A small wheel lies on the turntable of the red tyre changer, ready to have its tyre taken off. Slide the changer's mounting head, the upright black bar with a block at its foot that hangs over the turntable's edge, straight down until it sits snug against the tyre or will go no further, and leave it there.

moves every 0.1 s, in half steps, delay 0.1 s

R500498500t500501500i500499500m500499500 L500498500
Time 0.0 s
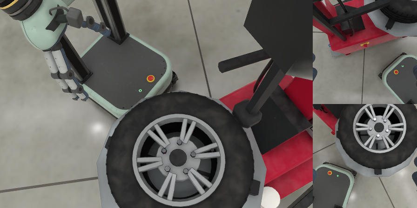C567 R461600318535593492472502404126t500425646i512574647m488574647e431554344 L548600416510591461401505488126t500575645i512426647m488426647e522555449

R511504498498500498500t500512500i500488500m500488500
R525512494499500494500
R548524490498498487500t500510499i500490499m500490499
R569536490495498481500t500507499i500490499m500490499
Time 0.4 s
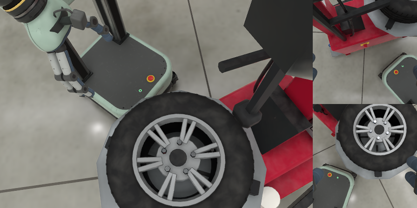C567 R464602317537592491472502404109t500436646i512562647m488562647e432555343 L548600416510591461401505488126t500575645i512426647m488426647e522555449

R587548491492496474500t500506500i500489500m500489500
R599556493491496468500t500506500i500488500m500488500
R607560495490496464500t500506500i500488500m500488500
R608562497491496462500t500507500i500495500m500495500
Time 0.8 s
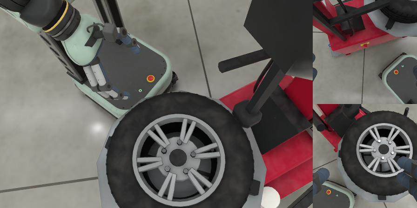C567 R483612316554583489475503403086t500444646i512548647m488548647e438568344 L548600416510591461401505488126t500575645i512426647m488426647e522555450

R610564499489496459500t500508500i500495500m500495500
R609564501489496459500t500509500
R609564503489496459500t500501500i500496500m500496500
R609564503489496459500t500510500i500488499m500488499
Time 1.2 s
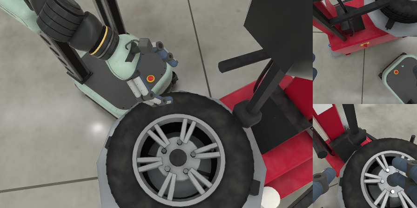C567 R503623316573567486479503402074t500453646i512543647m488543647e445584345 L548600416510591461401505488126t500575645i512426647m488426647e522555450

R605562502488496463500t500503500i500499500m500499500
R597558501489498468500t500502500i500500501m500500501
R586550499491498472500t500499500i500505501m500505501
R570540496494500479500i500503500m500503500
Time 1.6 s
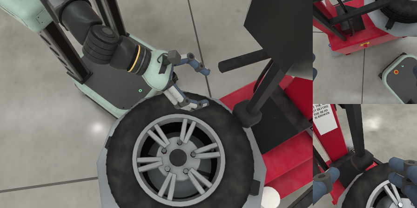C567 R519632316584552484481501402067t500456646i512540647m488540647e451597345 L548600416510591461401505488126t500575645i512426647m488426647e522555450

R554530495495500485500
R539520497496500489500
R525512498
hold
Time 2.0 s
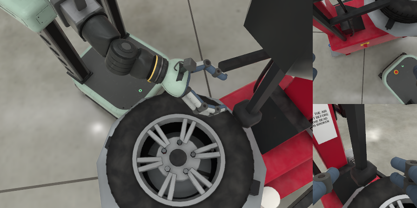C567 R529638315589543483481500402069t500456646i512543647m488543647e459607345 L548600416510591461401505488126t500575645i512426647m488426647e522555450

hold
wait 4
R500496500
hold
hold
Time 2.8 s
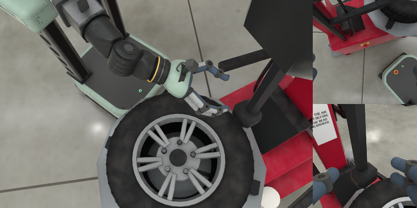C567 R529637315589543483481500402070t500456646i512543647m488543647e459607345 L548600416510591461401505488126t500575645i512426647m488426647e522555450

hold
R513510498500498500500t500505500i500495500m500495500
R527526499500494500500
R549548497500488498500t500505500i500495500m500495500
R568560494500484498500t500505500i500495500m500495500
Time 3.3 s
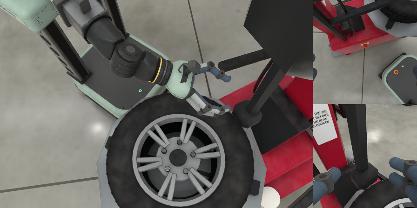C567 R532640315589543485483500401062t500460646i512539647m488539647e463611342 L548600416510591461401505488126t500575645i512426647m488426647e522555450

R572562493500484500500t500505500i500495500m500495500
R568554494500486500500t500505500i500495500m500495500
R559544498500488500500t500505500i500495500m500495500
R551534499500492500500t500505500i500495500m500495500
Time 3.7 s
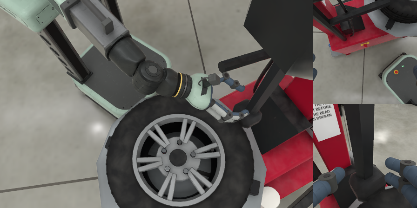C567 R543650314590542493492500400052t500465646i512534647m488534647e472618337 L549600416510591461401505488126t500575645i512426647m488426647e522555449

R539524499t500506500i500495500m500495500
R527514499500498500500t500506500i500495500m500495500
R514506499t500506500i500494500m500494500
Rt500506500i500494500m500494500
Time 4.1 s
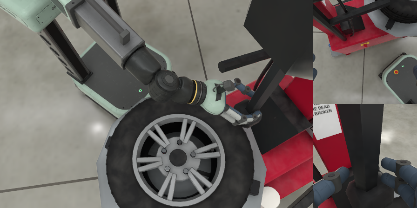C567 R551655314591542496496500400039t500472646i512528647m488528647e479623334 L549600416510591461401505488126t500575645i512426647m488426647e522555450

R502506500t500506500i500495500m500495500
R500512500t500506500i500494500m500494500
R500524500t500506500i500498500m500494500
R500534500t500510496i500492497m500492497
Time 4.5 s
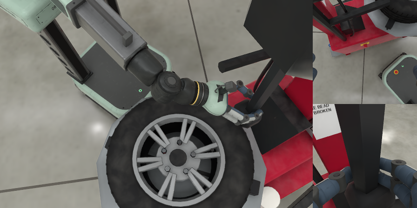C567 R552657314591542496496500400028t500478646i512523647m488523647e480625334 L548600416510591461401505488126t500575645i512426647m488426647e522555450

R500546502t500521491i500484494m500484494
R500558500t500529485i500477491m500477491
R498558500t500527486
R498556500t500528486i500477491m500477491
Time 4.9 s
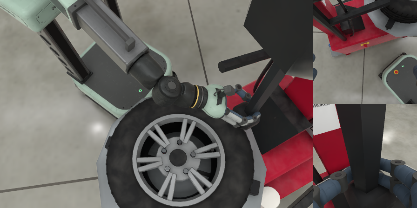C567 R552663314591541496496500400025t500480645i512522646m488522646e480631333 L548600416510591460401505488126t500575645i512426647m488426647e522555450

R498550500
R498544500t500527487
R498536500
R498530500
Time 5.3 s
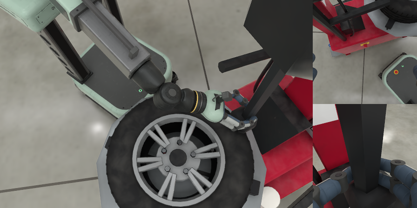C567 R552670314591541496496499400025t500480645i512522646m488522646e480636333 L548600416510591461401505488126t500575645i512426647m488426647e522555450

R498526500
R498530500
R498532500
R498534500
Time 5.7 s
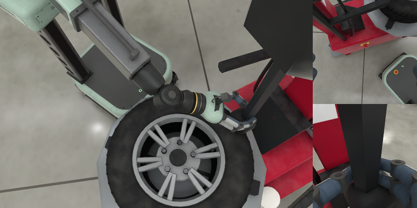C567 R552671314591540495496499400025t500480645i512522646m488522646e480638333 L548600417510591460401505488126t500575645i512426647m488426647e522555450

hold
hold
R498524500t500521491i500483495m500483495
R498512500t500507498i500494499m500494499
R498504500t500499500i500501500m500501500
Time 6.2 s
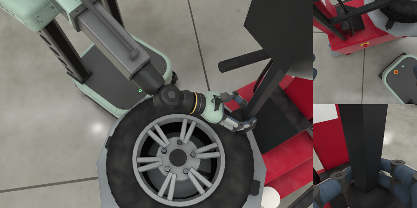C567 R552671314591540495496498400025t500480645i512522646m488522646e480638333 L548600417510591460401505488126t500575645i512426647m488426647e522555450

R496496499t500497500i500503500m500503500
R492492501t500495500i500505500m500505500
R486490500t500481499i500517499m500518500
R476484500t500471500i500527500m500529500
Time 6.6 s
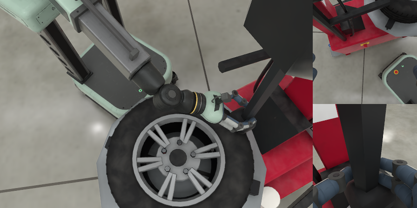C567 R551671314591542496496500400034t500475645i512527647m488526646e479636333 L549600416510591461401505488126t500575645i512426647m488426647e522555449

R465480502i500522500m500523500
R451472503m500512500 L500500500
R438464503
R426454503t500499500i500501500
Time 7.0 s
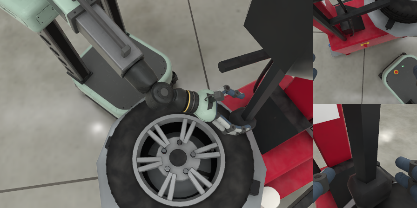C567 R546668315591542496496500400084t500449646i512550647m488550647e475633334 L549600416510591461401505488126t500575645i512426647m488426647e522555450

R420450504
R422450504
R428452504
R441456502
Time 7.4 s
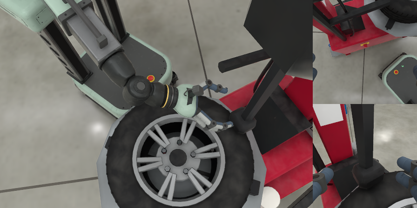C567 R531659315591542496496500400086t500448646i512551647m488551647e459624337 L548600416510591461401505488126t500575645i512426647m488426647e522555450

R451464501
R463472502
R475480502
R487490502
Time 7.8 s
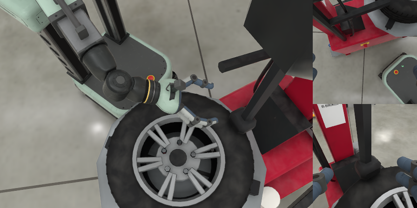C567 R522652315591542496496500400086t500448646i512551647m488551647e453619338 L548600416510591461401505488126t500575645i512426647m488426647e522555449

hold
R498498500
hold
hold
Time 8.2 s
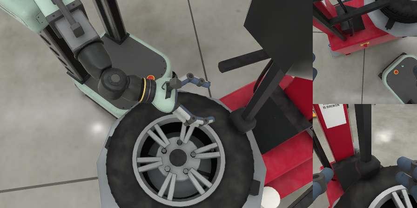C567 R521652316591542496496500400086t500448646i512551647m488551647e452619338 L548600416510591461401505488126t500575645i512426647m488426647e522555449

hold
hold
hold
hold
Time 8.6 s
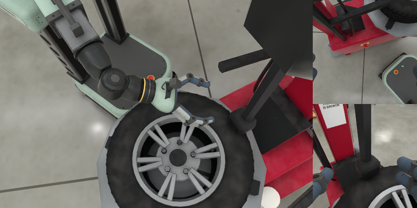C567 R521652316591542496496500400086t500448646i512551647m488551647e452619338 L548600416510591461401505488126t500575645i512426647m488426647e522555449

hold
hold
hold
hold
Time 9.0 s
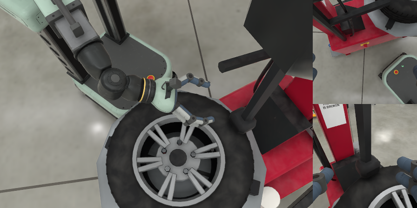C567 R521652316591542496496500400086t500448646i512551647m488551647e452619338 L548600416510591461401505488126t500575645i512426647m488426647e522555449

done
